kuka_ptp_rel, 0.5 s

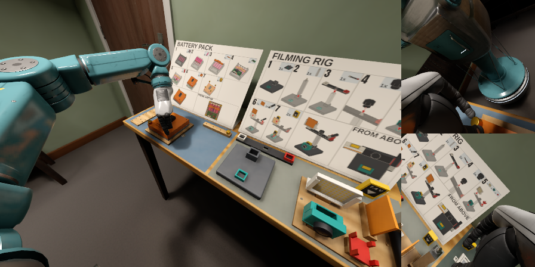R joints 135 75 -68 121 92 -100 46, 478 -332 217, 0 0 -100, 100 0 0, 16, tips 15 25 125, 15 69 126, 6 43 74. L joints 126 49 -104 77 136 -103 -107, 529 289 55, 0 0 -100, 75 66 0, 7, tips 16 -30 124, 16 -60 125, 7 -45 62. Torso joints 97. Base. Head 24 41. Camera 249 34 353, 69 31 -66, 41 -91 0

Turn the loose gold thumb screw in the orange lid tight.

R: PTP_REL {A1 0.05, A2 0.01, A3 0.04, A4 -0.12, A5 0.03, A6 -0.04, A7 -0.11}
R: GRIP(16.6)
L: PTP_REL {A1 7.94, A2 19.84, A3 -3.98, A4 23.99, A5 -10.56, A6 34.44, A7 55.95}
L: GRIP(11.1)
L: SET_thumb({thumb_x -1.6, thumb_y 0.8, thumb_z 0.0})
L: SET_index({index_x -0.5, index_y -4.0, index_z 0.0})
L: SET_middle({middle_x 0.0, middle_y 1.1, middle_z 5.4})
